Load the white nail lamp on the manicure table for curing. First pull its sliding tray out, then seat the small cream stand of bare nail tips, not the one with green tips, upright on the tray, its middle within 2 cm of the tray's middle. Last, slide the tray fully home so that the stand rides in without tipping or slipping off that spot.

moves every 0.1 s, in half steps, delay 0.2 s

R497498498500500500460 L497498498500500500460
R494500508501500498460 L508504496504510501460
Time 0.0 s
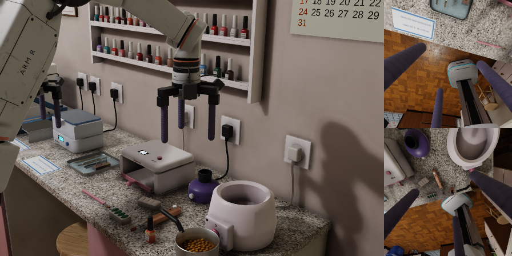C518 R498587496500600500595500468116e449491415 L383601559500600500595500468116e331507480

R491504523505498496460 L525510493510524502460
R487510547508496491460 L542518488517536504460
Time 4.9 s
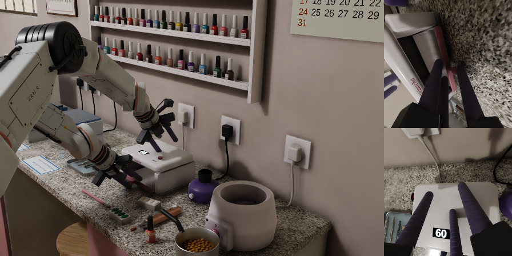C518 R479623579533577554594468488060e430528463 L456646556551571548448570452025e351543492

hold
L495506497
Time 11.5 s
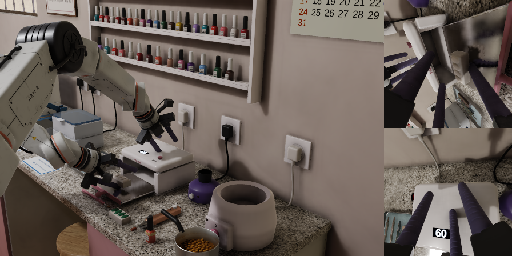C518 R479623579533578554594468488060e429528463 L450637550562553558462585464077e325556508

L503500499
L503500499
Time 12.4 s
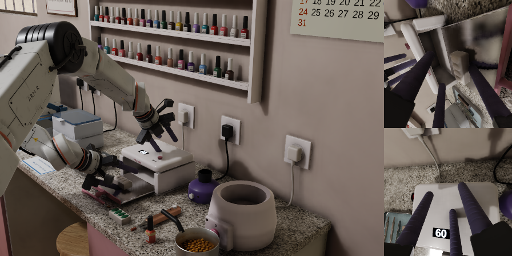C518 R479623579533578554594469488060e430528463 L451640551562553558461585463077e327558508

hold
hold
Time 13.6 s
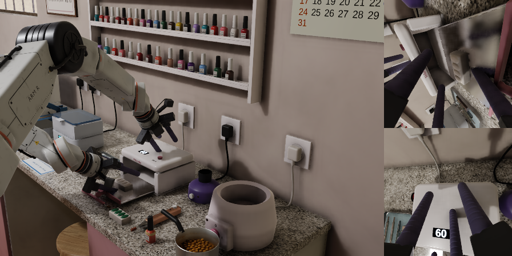C518 R479623579533578554594468488060e430528463 L451641551562553558462585464087e327559508

L453474453499500502460
L437486440499500502460
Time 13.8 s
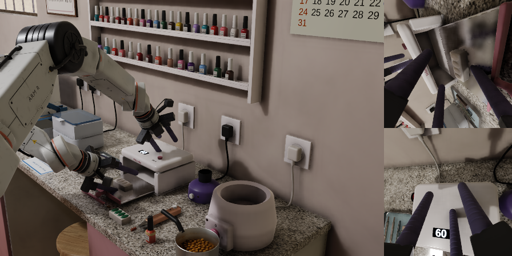C518 R479623579533578554594469488060e430528463 L448638548562553558462585464087e323556508

L444512447500500500460
L460540463500500500485e469530510
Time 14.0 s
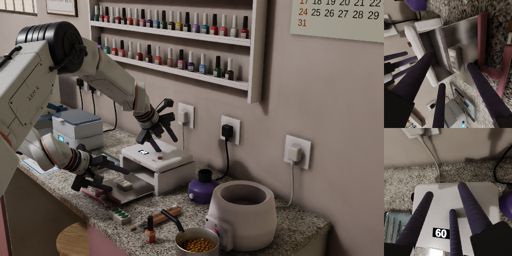C518 R479623579533578554594468488060e430528463 L441636541562553558461585464052e317553509

L482548480e490538508
L499540497e505530503
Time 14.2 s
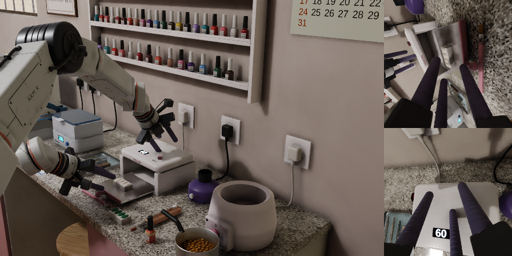C518 R479623579533577554594468488060e430528463 L436640537562553558462585464047e314555510

L512522511e514518500
L522508520e518508498
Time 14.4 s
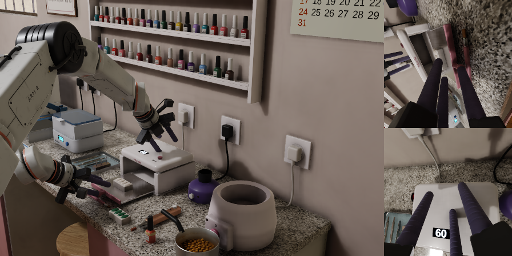C518 R479623579533578554594468488060e430528463 L436644536562553558461585464037e314559511

L534502531e529506496
L545502541
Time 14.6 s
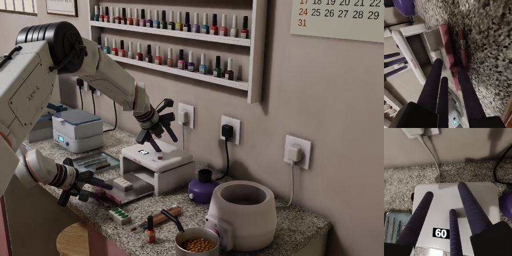C518 R479623579533578554594468488060e430528463 L438645539562553558461585464037e316560511

L552500548
L553500549
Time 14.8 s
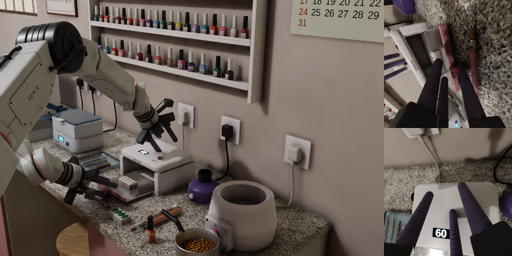C518 R479623579533578554594468488060e430528463 L443645543562553558461585463037e320560510

L552500548
L545500544
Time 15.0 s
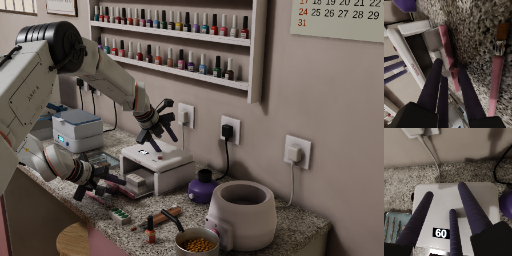C518 R479623579533578554594468488060e430528463 L449645548561553558461584463037e326561509

L535500534
L523500523
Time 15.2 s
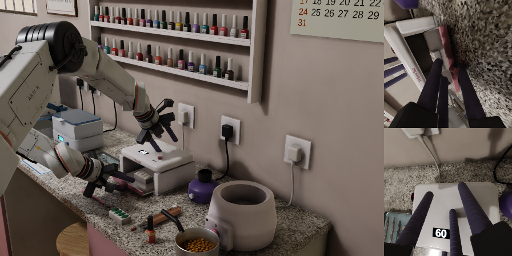C518 R479623579533578554594469488060e430528463 L454645553561554558461584463037e331561507

L517500517
L514500515
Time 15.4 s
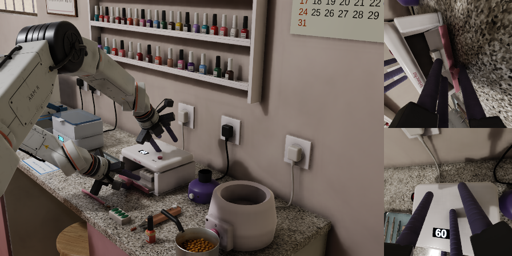C518 R479623579533578554594469488060e430528463 L456645556561554558461584463037e334562506

L513500514
L513500514
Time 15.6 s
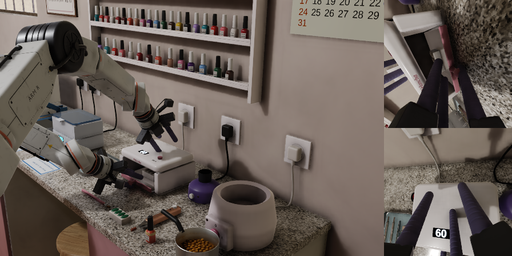C518 R479623579533577554594468488060e430528463 L458645557561554558461584463037e335562505

L511500512
hold
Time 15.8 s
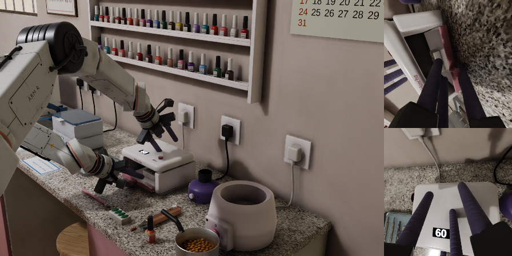C518 R480623580533577555594468488059e430529463 L458645557561554558461584463037e336562505

hold
R492526490 L497494498
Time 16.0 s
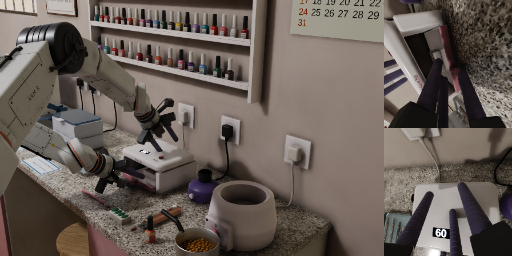C518 R480623580533577555594468488059e430529463 L458645558561554558461584463037e336562505

R492512490 L481484485
R490488486 L462466467
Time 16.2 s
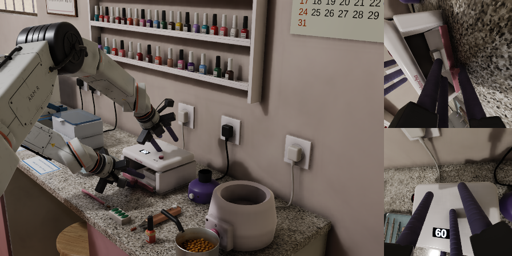C518 R480623580533577555594468488059e430528463 L458645557561554558461584463037e335561505

R488462479 L451448454500500500524e443458512
R485436475 L453444453
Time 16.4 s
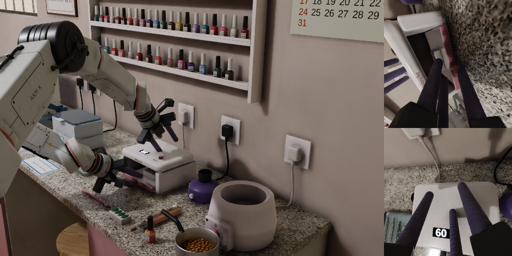C518 R479623579532578553594469489060e429526462 L455642555561554558461584463037e331558507

R482434470 L459450457
R485454475500500500500 L472464471
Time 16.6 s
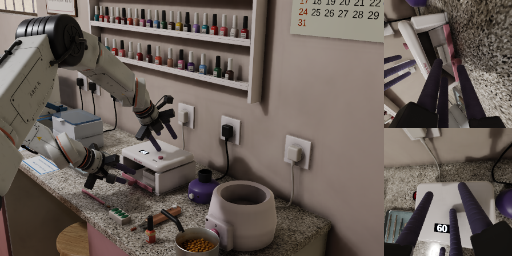C518 R478616577532578553594469489060e428521459 L450636550561554558461584463038e325553508

R491474484 L481478482500500500500
R496490492 L491492492
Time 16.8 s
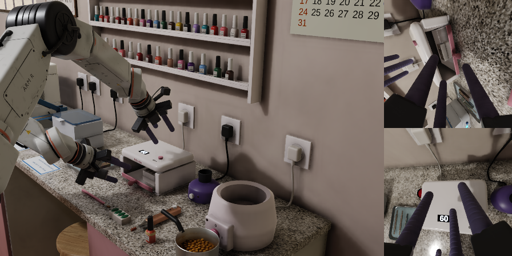C518 R476610574532578553594469489060e427516456 L446631546562553558461585463061e321549508

hold
hold
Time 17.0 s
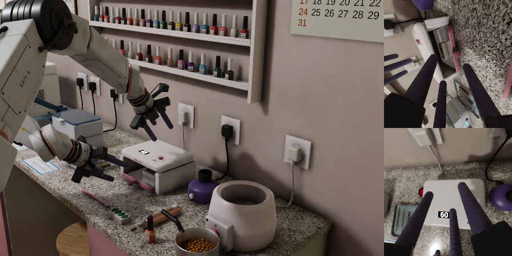C518 R476609573532578553594469489060e426515455 L445630545562553558461585463061e320548508

L498498496
hold
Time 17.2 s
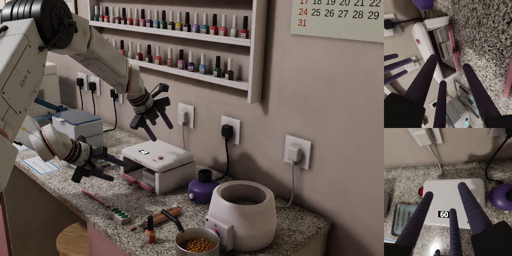C518 R476609573532579553594469489060e426515455 L445630545561553558461584463061e320548508

hold
hold
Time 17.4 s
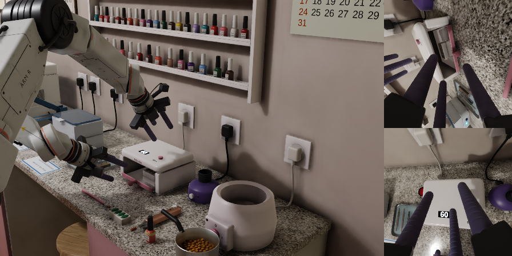C518 R476609573532578553594469489060e426515455 L445630545561553558461584463061e320548508

hold
hold
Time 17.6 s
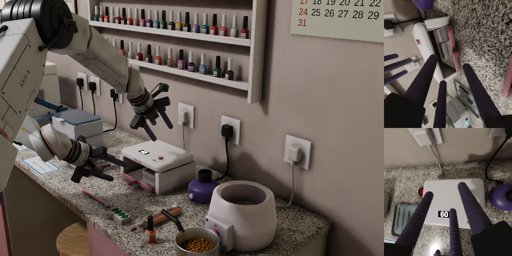C518 R476609573532578553594469489060e426515455 L445630545561553558461584463061e320548508

hold
L498498499
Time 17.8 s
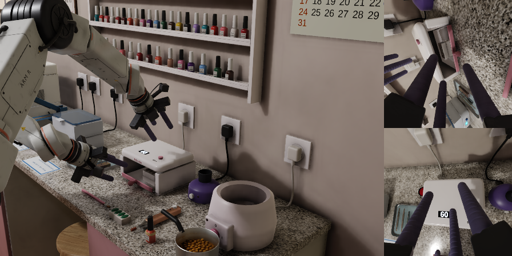C518 R476609573532578553594469489060e426515455 L445630545561554558461584463061e320548508

hold
hold
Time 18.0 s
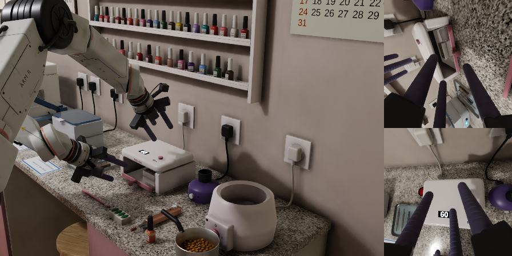C518 R476609573532578553594469489060e426515455 L445630545561554558461584463061e320548508

hold
hold
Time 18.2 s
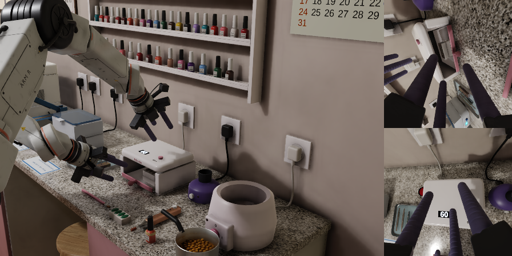C518 R476609573532578553594469489060e426515455 L445630545561554558461584463061e320548508

done
